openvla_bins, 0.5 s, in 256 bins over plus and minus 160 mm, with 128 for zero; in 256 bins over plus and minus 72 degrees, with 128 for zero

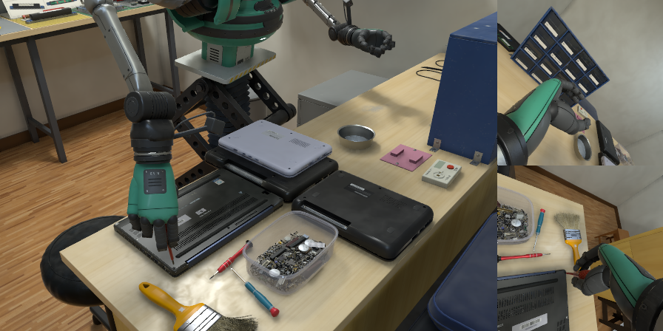R -140 121 762, -9 74 67, 16 67 -72, 10, tips 16 32 124, 24 58 125, 7 56 125, -10 44 56, -22 42 50. L 373 -357 1317, -19 52 -83, -98 -5 20, 42, tips 15 -18 124, 23 -75 126, 6 -75 125, -10 -40 66, -21 -39 60. Base. Camera 584, -2 -86 -51

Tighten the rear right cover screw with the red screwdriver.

128 129 129 128 122 124 2 128 128 128 129 130 128 128 128 128 128 128 128 128 128 128 128 128 128 128 128 128 112 128 128 128 128 128 128 128 128 128 128 128 128 128 128 128 128 128 128
